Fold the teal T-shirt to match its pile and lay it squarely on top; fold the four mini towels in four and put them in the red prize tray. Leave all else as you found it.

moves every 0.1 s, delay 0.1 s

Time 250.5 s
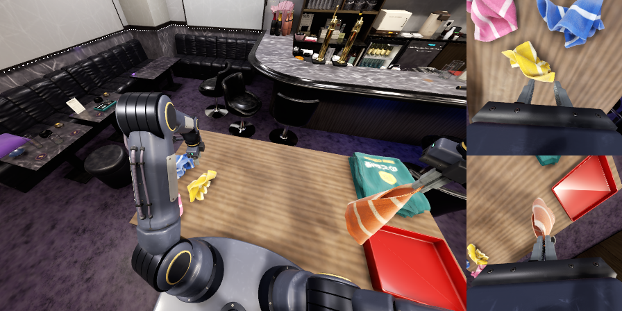C549 R619591300500600499567499426004e609552224 L453659375500600500506500600040e455548317

R466499519500493500500
R466499519500493500500
R467499518501493500500
R467500518501492500500
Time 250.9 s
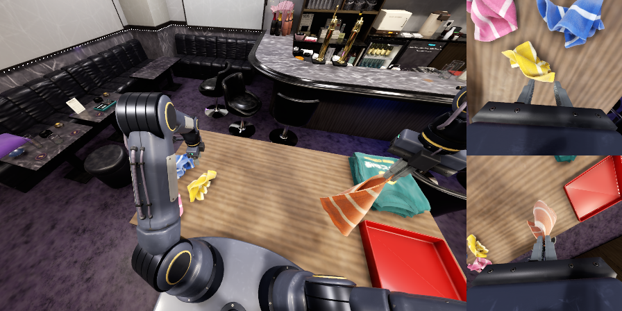C549 R605591309500600500575500434004e608550231 L453659375500600500506500600040e455548317

R467501518500492500500
R466501520500492500500
R467501520500492500500
R467501518501492501500
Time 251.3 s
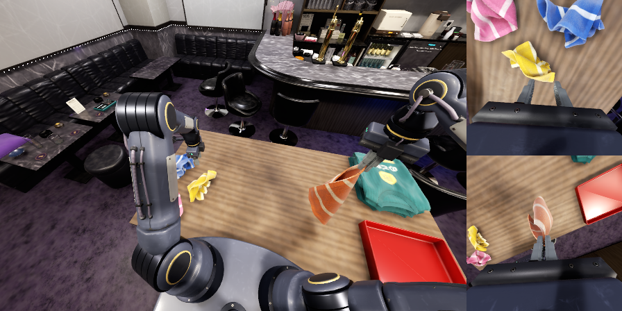C549 R592592317500600500582499442004e608550241 L453659375500600500506500600040e455548317

R467501518501492501500
R467501518500492500500
R466502519500492500500
R467503519500492500500
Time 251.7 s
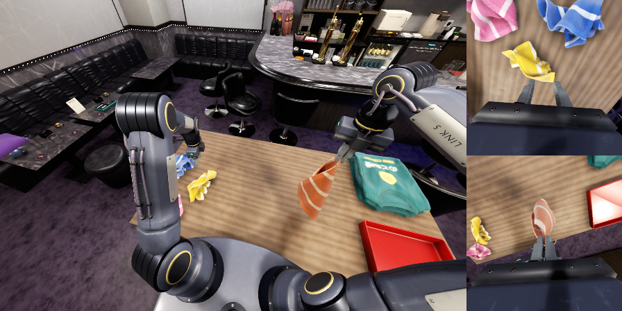C549 R578593325500600500588500452004e609552253 L453659375500600500506500600040e455548317

R468503518501492500500
R467502519501492500500
R467502518501492501500
R467503518500492500500
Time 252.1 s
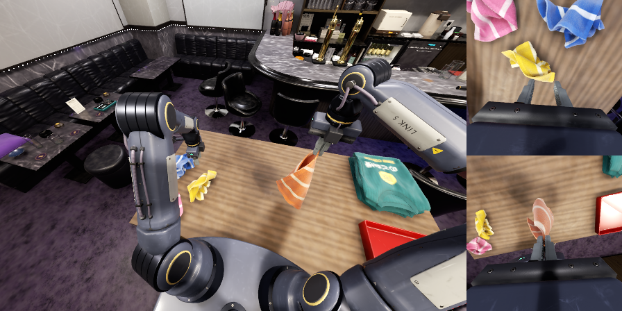C549 R565594333500600500593500462004e606555267 L453659375500600500506500600040e455548317

R467504518500492500500
R468503518500493500500
R474502514501494501500
R481501510501495500500
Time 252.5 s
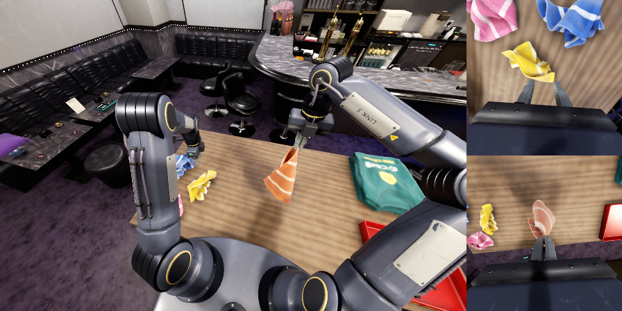C549 R552596341500600499596500473004e600558281 L453659375500600500506500600040e455548316

R490501504
hold
hold
R501499499
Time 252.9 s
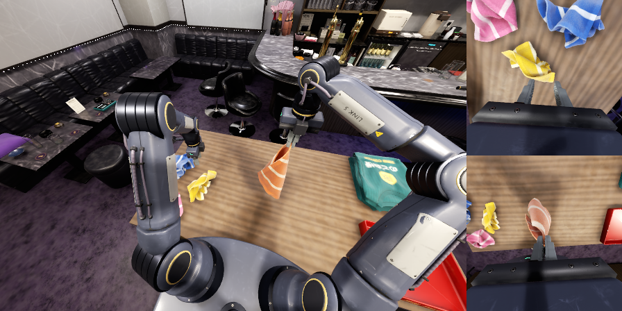C549 R548596343500600500597500476004e597559285 L453659375500600500506500600040e455548316

hold
hold
hold
hold
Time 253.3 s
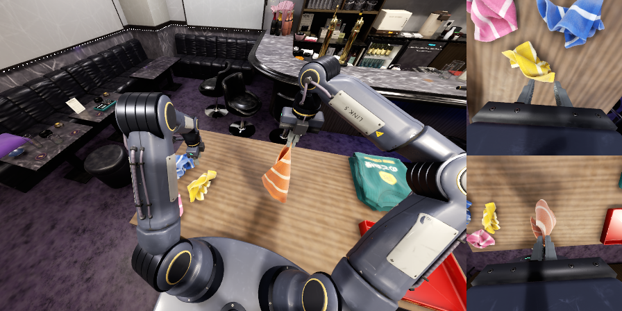C549 R548596343500600500597500476004e597559285 L453659375500600500506500600040e455548316

hold
hold
hold
hold
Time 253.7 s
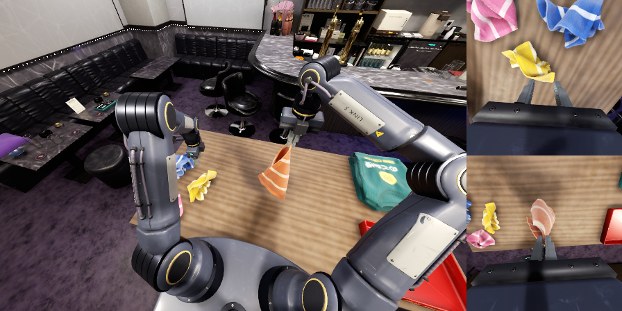C549 R548596343500600500597500476004e597559285 L453659375500600500506500600040e455548316

hold
hold
hold
hold
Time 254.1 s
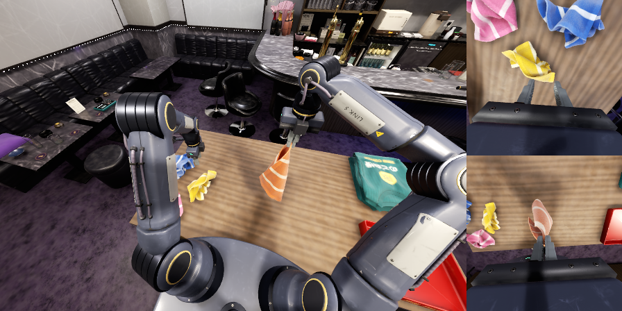C549 R548596343500600500597500476004e597559285 L453659375500600500506500600040e455548316

hold
hold
hold
hold
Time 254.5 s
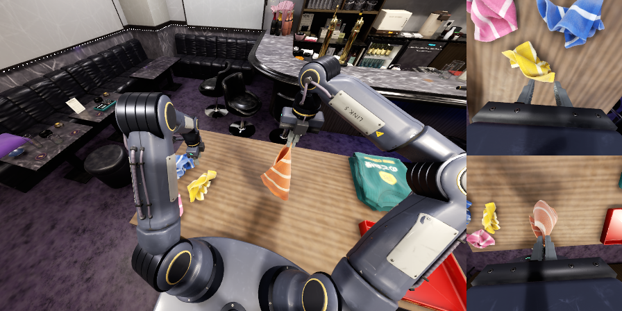C549 R548596343500600500597500476004e597559285 L453659375500600500506500600040e455548316

hold
hold
hold
hold
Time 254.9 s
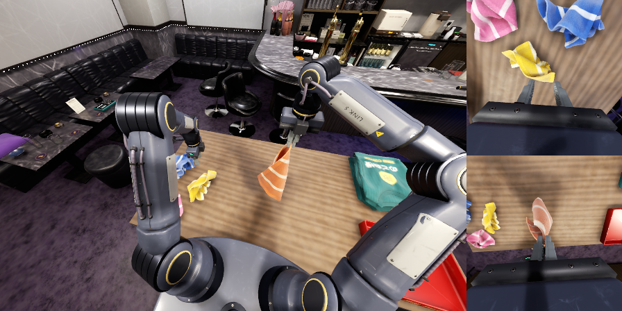C549 R548596343500600500597500476004e597559285 L453659375500600500506500600040e455548316

hold
hold
hold
hold
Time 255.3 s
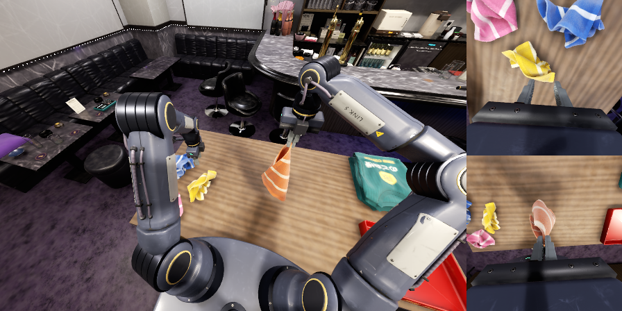C549 R548596343500600500597500476004e597559285 L453659375500600500506500600040e455548316

hold
hold
hold
hold
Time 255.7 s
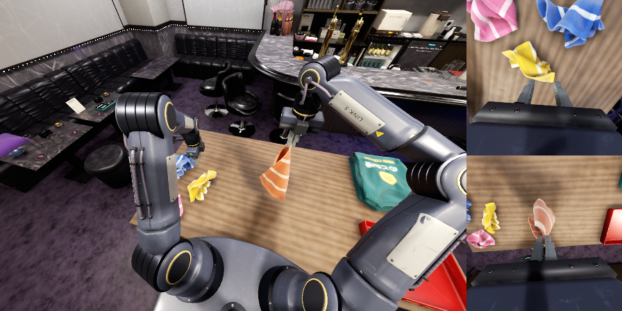C549 R548596343500600500597500476004e597559285 L453659375500600500506500600040e455548316

hold
hold
hold
hold
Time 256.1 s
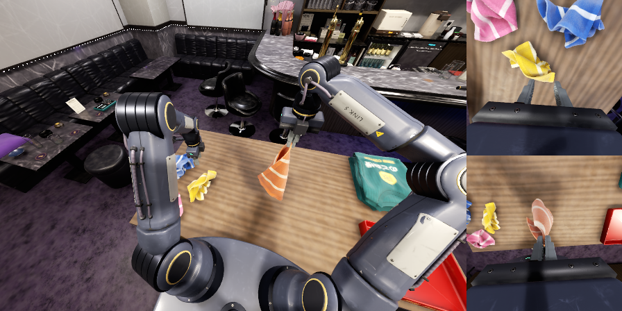C549 R548596343500600500597500476004e597559285 L453659375500600500506500600040e455548316

hold
hold
hold
hold
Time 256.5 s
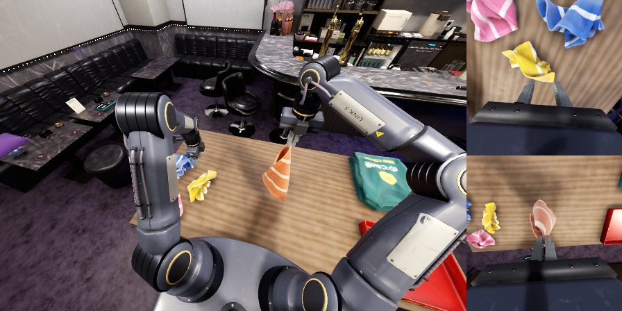C549 R548596343500600500597500476004e597559285 L453659375500600500506500600040e455548316

hold
hold
hold
hold
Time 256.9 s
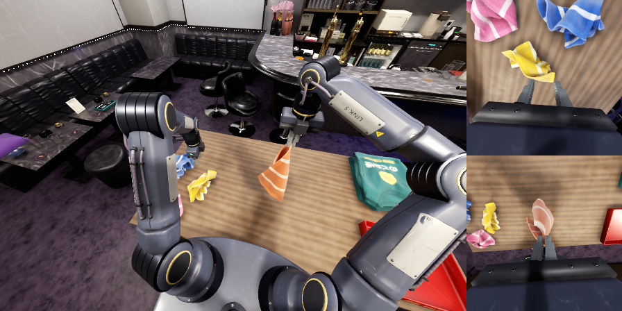C549 R548596343500600500597500476004e597559285 L453659375500600500506500600040e455548316

hold
hold
hold
hold
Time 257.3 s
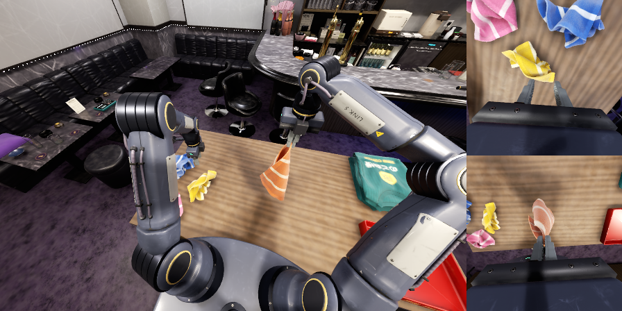C549 R548596343500600500597500476004e597559285 L453659375500600500506500600040e455548316

hold
hold
hold
hold
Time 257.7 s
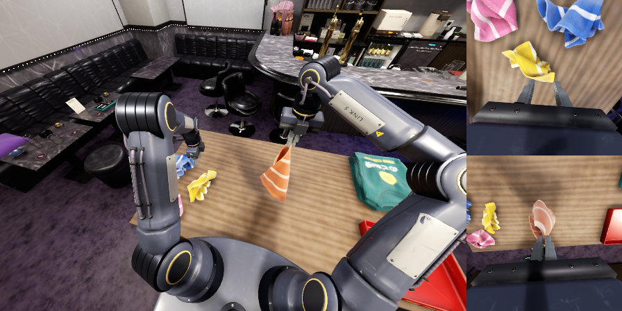C549 R548596343500600500597500476004e597559285 L453659375500600500506500600040e455548316

hold
hold
hold
hold
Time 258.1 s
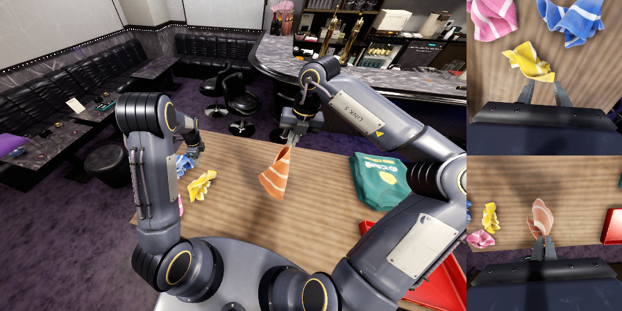C549 R548596343500600500597500476004e597559285 L453659375500600500506500600040e455548316

hold
hold
hold
hold
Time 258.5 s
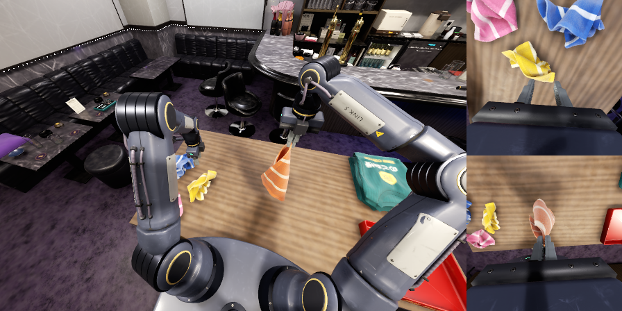C549 R548596343500600500597500476004e597559285 L453659375500600500506500600040e455548316

hold
hold
hold
hold
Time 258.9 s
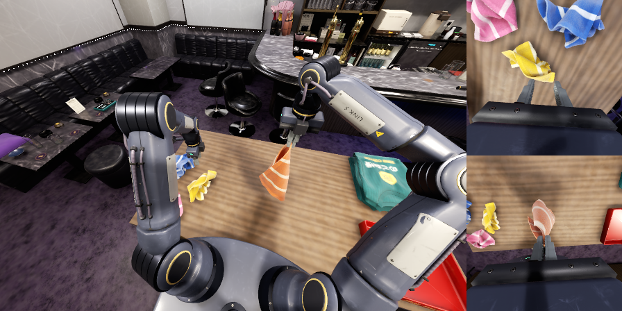C549 R548596343500600500597500476004e597559285 L453659375500600500506500600040e455548316

hold
hold
hold
hold
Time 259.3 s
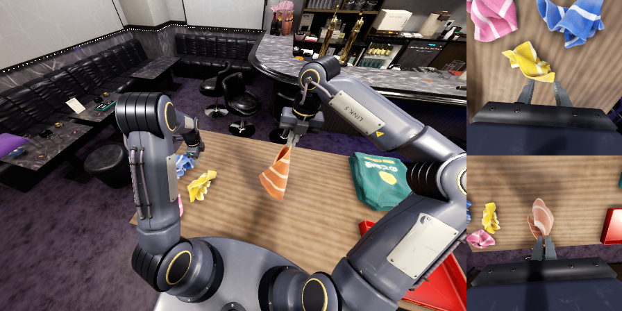C549 R548596343500600500597500476004e597559285 L453659375500600500506500600040e455548316

hold
hold
hold
hold
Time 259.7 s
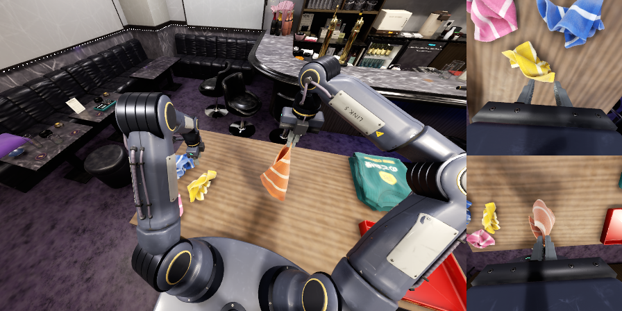C549 R548596343500600500597500476004e597559285 L453659375500600500506500600040e455548316

hold
hold
hold
hold
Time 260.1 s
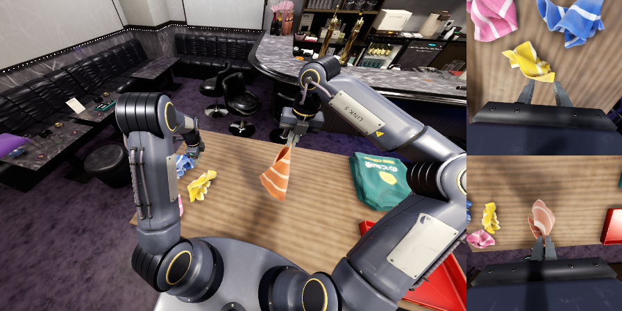C549 R548596343500600500597500476004e597559285 L453659375500600500506500600040e455548316

hold
hold
hold
hold
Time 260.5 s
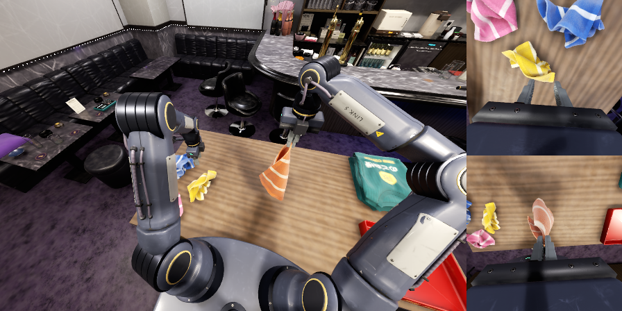C549 R548596343500600500597500476004e597559285 L453659375500600500506500600040e455548316

hold
hold
hold
hold
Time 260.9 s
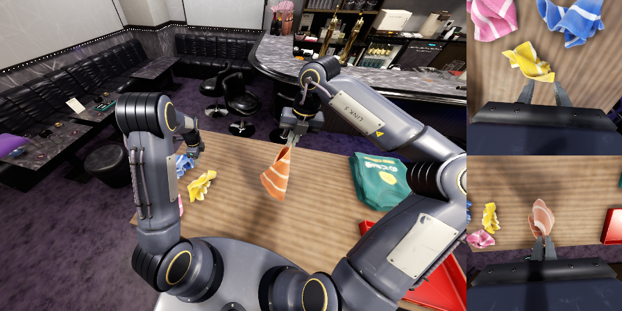C549 R548596343500600500597500476004e597559285 L453659375500600500506500600040e455548316

hold
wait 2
R500499498500498500500 L504500497500501498500
R500499498500497500500 L508500494499502494500
R500500497500495500500 L513500491497502490500
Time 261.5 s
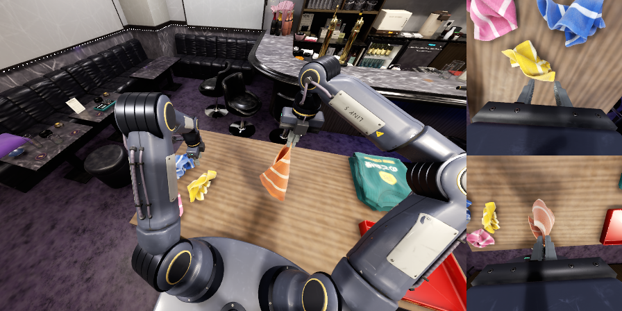C549 R548596343500600500597500477004e597559285 L455659375502600499507501600040e455548316

R499500497500494500500e499497497 L516500490496502487500
R499499497500493500500 L518500489496503486500
R499499497500493500500 L519500488496504486503
R500499497500493500500 L519500488496504486500
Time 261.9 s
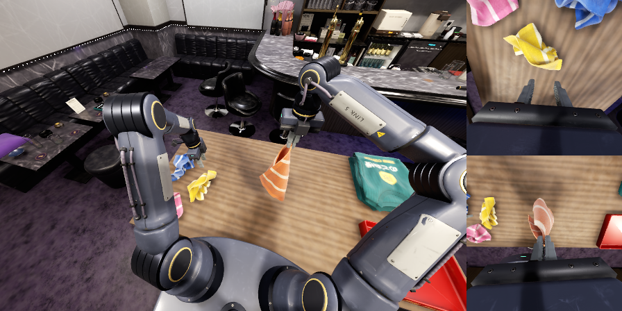C549 R548596342500600500599500486004e597558284 L461659371520598493511504599040e449548317

R500499497500493500500 L518500489496503486500
R500499497500493500500 L518500488496503485500
R499499497500493500500 L518499488496503485500
R500500497500493500500 L518499488496503486500
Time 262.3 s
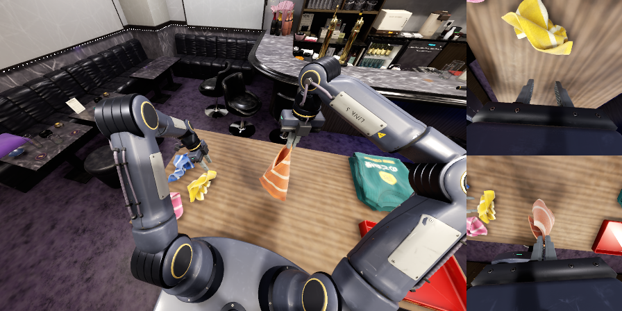C549 R548596341500600500600500495004e598558284 L469660366538591487517507598043e443550318

R500500497500493500500 L519499488496503486500
R500500497500493500500 L519500488496503486500
R500499497500493500500 L519499488496503485500
R500499497500493500500 L517499488496503485500
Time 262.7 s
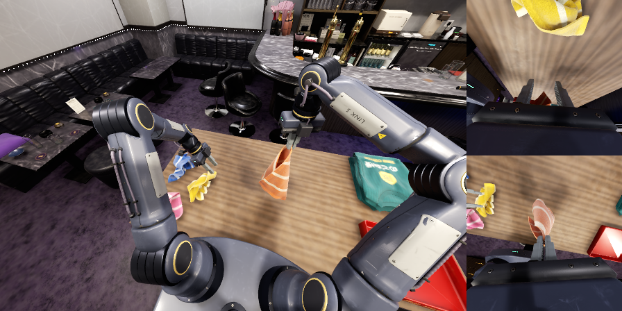C549 R548596341500600500600500505004e598559285 L476660362555581480523509597043e438554320

R500499496500493500500 L517498488496503485500
R499499496500493500500 L517498488496504486500
R499500497500494500500 L518498488496504486500
R500500497500494501500 L518499488496503486500
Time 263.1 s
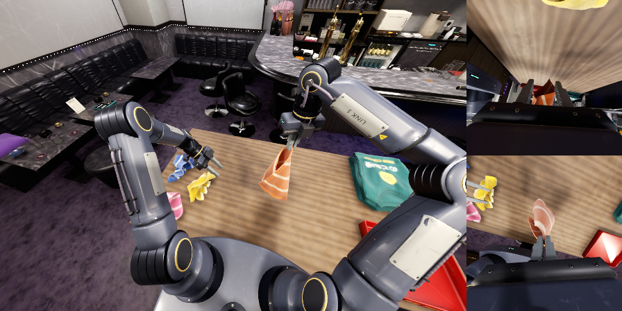C549 R547596340500600500599500515004e599559285 L483659358569567473530509595043e434558324

R500499497500493501500 L517498488496503486503
R500499497500493500500 L517498488496503486500
R499499497501493500500 L517498488496503485500
R499499497501493500500 L516498489496503486500
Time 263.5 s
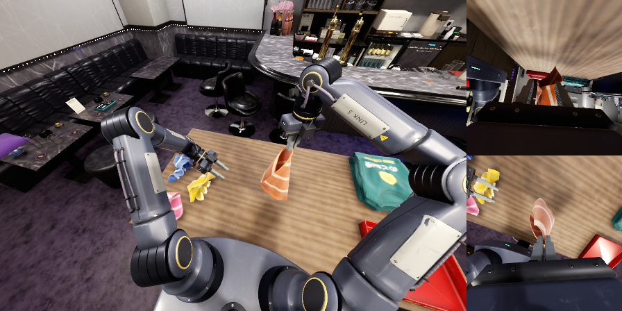C549 R547596339500600500597500524004e599560285 L491659353579550466535508593043e431565328

R500499497500493500500 L516497488496503486500
R500500497500493500500 L517497488496504486500
R500500497500493500500 L516498488496504485500
R500499496500493500500 L516498489496503486500
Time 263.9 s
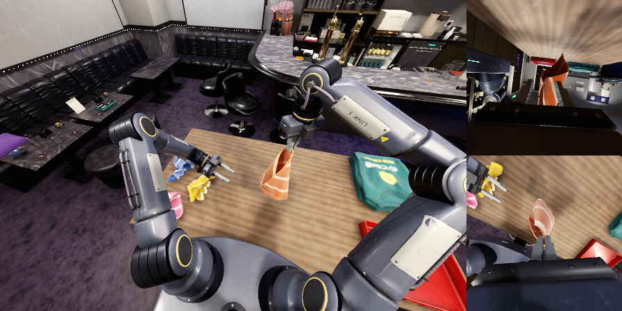C549 R547596338499600500594500534004e600560285 L497658349586531459541505591046e429573332

R500499497500493500500 L515497489496503486500
R500499497500493500500 L515497488496503486500
R500500497500493500500 L515497489496503486500
R500499497500495500500 L513498491496503488500
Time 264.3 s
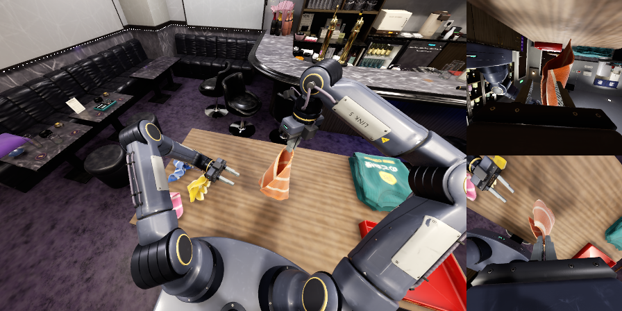C549 R547596338500600500590500543004e600561285 L503657344588511454546502589046e428582337

R500499497500496500500 L509498493497502492500
L504499495499501496500
L501499497500500498500
hold
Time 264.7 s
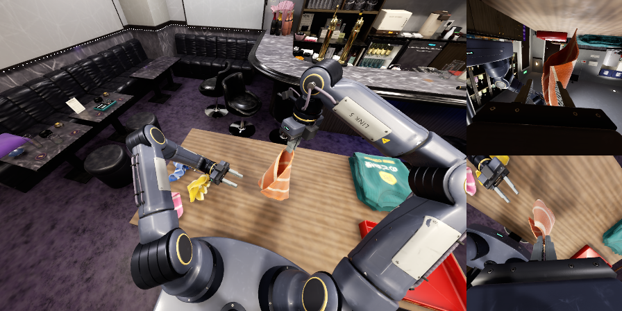C549 R547596337500600500588500547004e601561285 L506657342588501452548500588046e428589339

hold
hold
hold
R501500498
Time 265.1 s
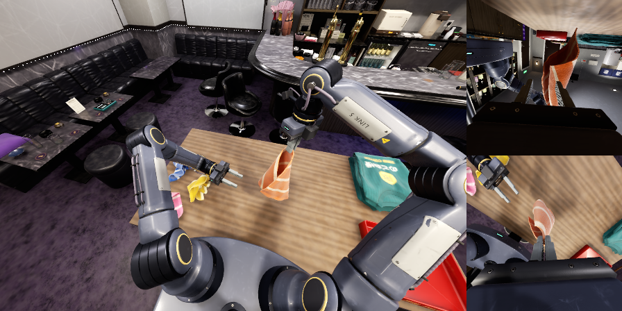C549 R547596337500600500588500547004e601561285 L506657342588500452548500588046e428590340

hold
hold
hold
hold
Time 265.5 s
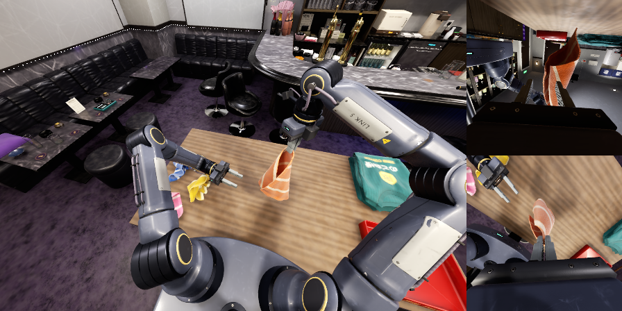C549 R547596337500600500588500547004e601561285 L506657342588500452548500588046e428590340

hold
hold
hold
hold
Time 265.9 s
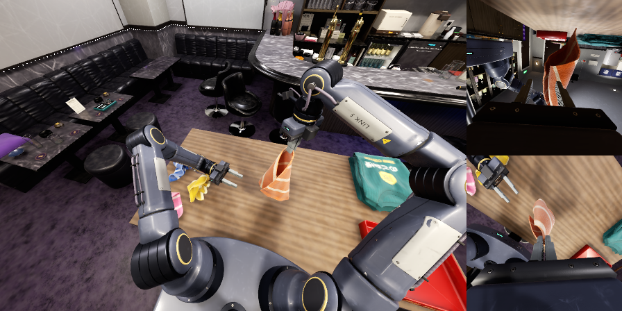C549 R547596337500600500588500547004e601561285 L506657342588500452548500588046e428589340

hold
hold
hold
hold
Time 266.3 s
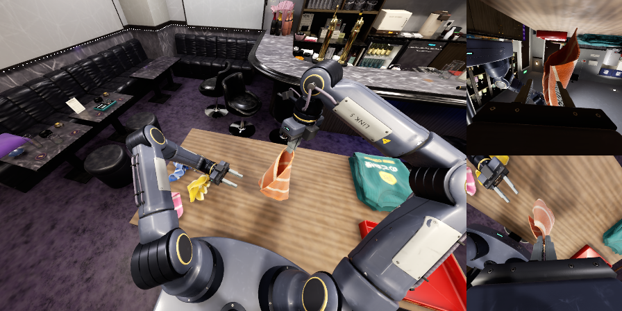C549 R547596337500600500588500547004e601561285 L506657342588500452548500588046e428589340

hold
hold
hold
hold
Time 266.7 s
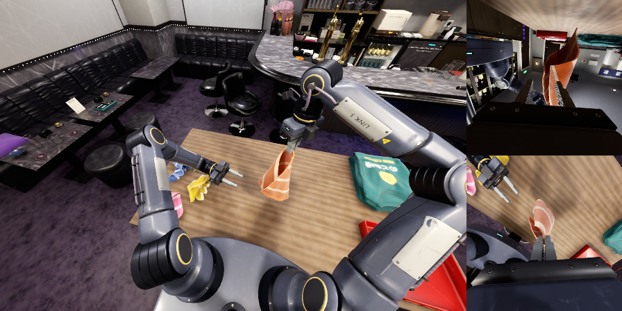C549 R547596337500600500588500547004e601561285 L506657342588500452548500588046e428590340

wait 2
L501499499
L503499497500499500500
L506499494500498500497
L509498491500497500500
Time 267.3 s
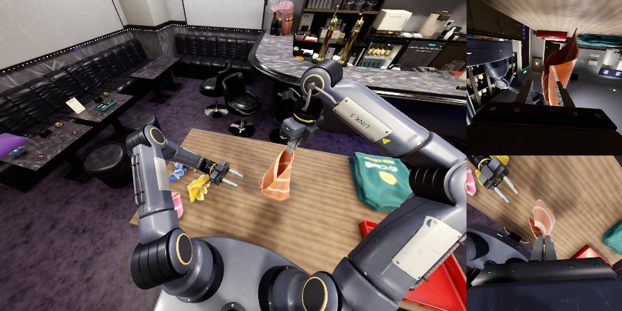C549 R547596337500600500588500547004e601561285 L507657342588500452548500588046e428589339

L512498489500496500500
L513497488500495500500
L514498488500495500500
L514498490500495500492
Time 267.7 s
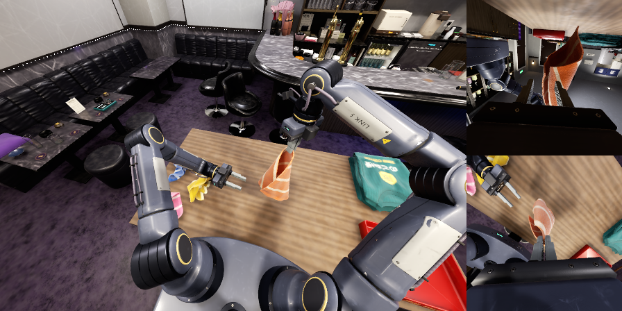C549 R547596337500600500588500547004e601561285 L511656338590500457543500590043e428588339

L514498490500495500488
L515498491501495500500
L516499491501495500500
L516499492500496500500
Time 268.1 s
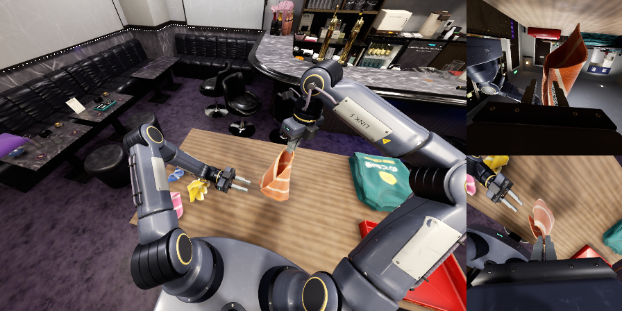C549 R547596337500600500588500547004e601561285 L517656335593500464536500593031e427588339

L516499493
L516499493500499500500
L517500493500499500497
L516500493
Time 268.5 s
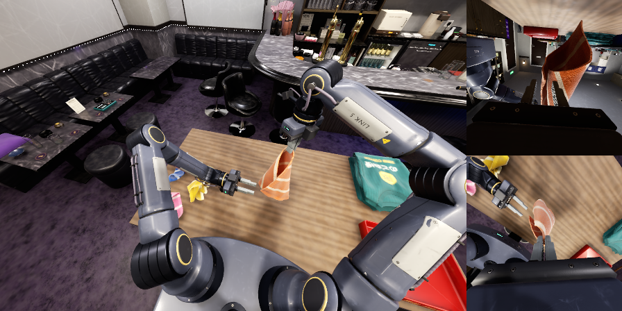C549 R547596337500600500588500547004e601561285 L524655332595500467533500595031e429589340

L516499494
L516499494500500501497
L516500494
L513500495
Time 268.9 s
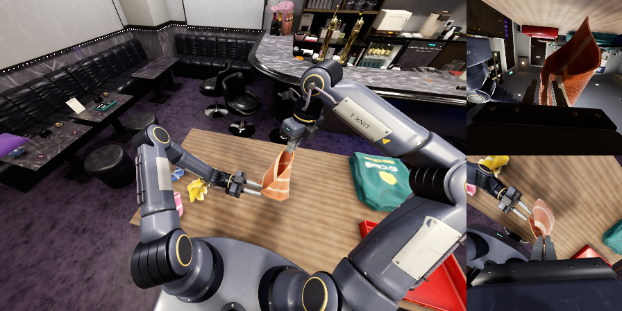C549 R547596337500600500588500547004e601561285 L531655330595500468532500595028e432590341

L510499496
hold
hold
hold
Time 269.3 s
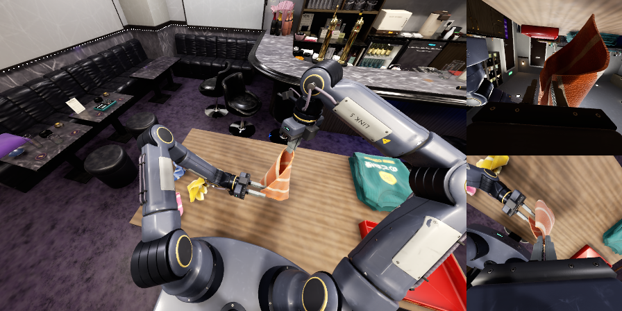C549 R547596337500600500588500547004e601561285 L535656329595501468532500595028e434591342

hold
hold
hold
hold
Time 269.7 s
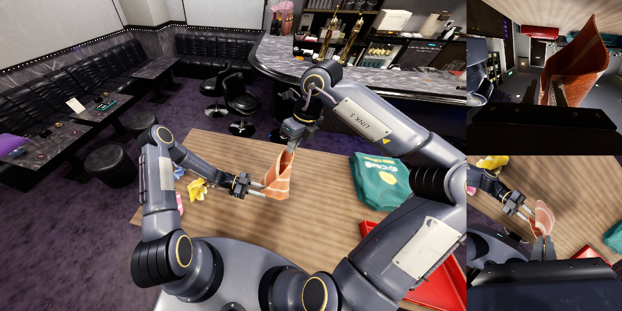C549 R547596337500600500588500547004e601561285 L535656329595501468532500595028e434591342

hold
hold
hold
L500499498500500499487
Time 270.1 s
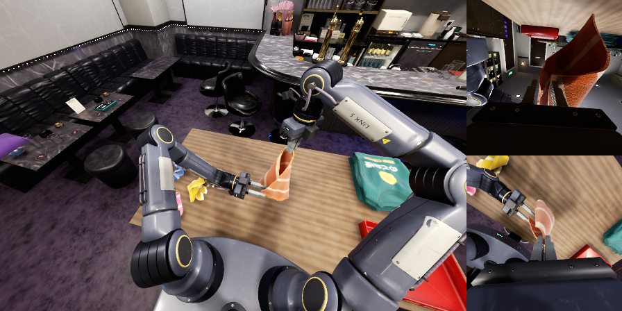C549 R547596337500600500588500547004e601561285 L535656329595501468532500595028e434591342

L500499498500500499472
L500500498
L500500498
hold
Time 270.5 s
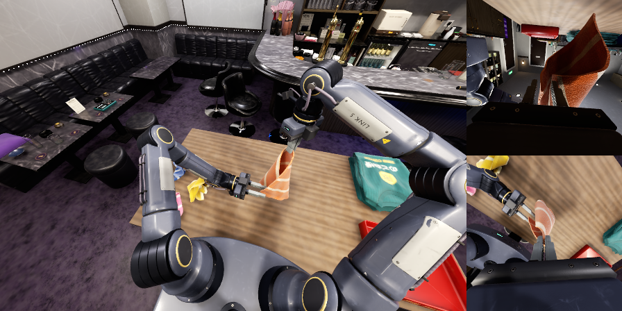C549 R547596337500600500588500547004e601561285 L535655328595500468532500595028e434592342

hold
hold
hold
hold
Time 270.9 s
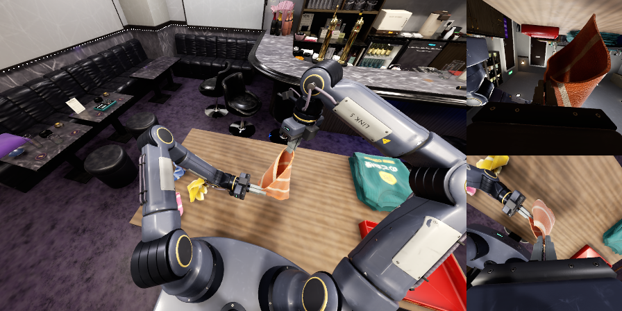C549 R547596337500600500588500547004e601561285 L535656328595500468532500595003e434592342

hold
hold
hold
hold
